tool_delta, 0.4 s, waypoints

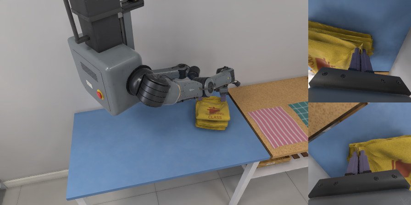R 422 1001 1084, 16 99 -5, -12 -3 -99, 7. L 270 1003 1102, 27 96 -7, 12 4 99, 6. Base. Camera 1895, -3 68 73, 100 4 0

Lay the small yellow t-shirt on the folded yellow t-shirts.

R499497510503501501498 L503504507496503501498 B500500500
